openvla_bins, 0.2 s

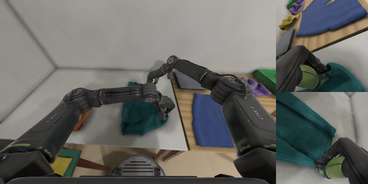R 103 -46 703, 0 66 75, -98 -14 12, 0, tips 15 39 126, 21 51 126, 5 50 126, -12 47 122, -28 49 109. L 150 121 545, 1 66 75, -97 19 -16, 0, tips 15 -37 125, 21 -51 126, 2 -47 125, -12 -47 122, -27 -49 109. Base. Camera 1297, 0 -66 -75

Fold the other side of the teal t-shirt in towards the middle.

126 125 125 128 129 127 0 128 128 128 128 128 128 128 128 128 128 128 128 128 128 128 124 122 123 128 130 131 0 128 128 128 128 128 128 128 128 128 128 128 128 128 128 128 128 128 128
